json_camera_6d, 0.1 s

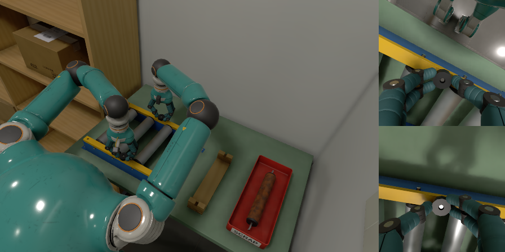R -118 -44 1107, -8 69 72, 96 24 -13, 21, tips 0 -22 145, 12 14 146, -12 18 147. L -239 105 945, -9 70 71, -99 -10 -3, 22, tips 0 22 145, 12 -16 146, -12 -17 146. Base. Camera 861, 9 -70 -71
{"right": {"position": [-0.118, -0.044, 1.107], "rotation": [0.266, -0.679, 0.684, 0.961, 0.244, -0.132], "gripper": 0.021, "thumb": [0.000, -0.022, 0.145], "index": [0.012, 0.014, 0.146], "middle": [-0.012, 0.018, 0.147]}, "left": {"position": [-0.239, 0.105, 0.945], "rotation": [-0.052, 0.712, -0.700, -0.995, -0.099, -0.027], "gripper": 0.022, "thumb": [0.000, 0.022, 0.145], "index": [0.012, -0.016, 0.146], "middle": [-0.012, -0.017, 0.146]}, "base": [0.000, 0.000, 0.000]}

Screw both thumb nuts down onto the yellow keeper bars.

{"right": {"position": [-0.116, -0.057, 1.091], "rotation": [0.265, -0.680, 0.684, 0.961, 0.244, -0.131], "gripper": 0.026, "thumb": [0.000, -0.024, 0.145], "index": [0.012, 0.017, 0.146], "middle": [-0.012, 0.022, 0.147]}, "left": {"position": [-0.238, 0.087, 0.927], "rotation": [-0.053, 0.713, -0.699, -0.995, -0.100, -0.026], "gripper": 0.026, "thumb": [0.000, 0.024, 0.145], "index": [0.012, -0.020, 0.146], "middle": [-0.012, -0.020, 0.146]}, "base": [0.000, 0.000, 0.000]}
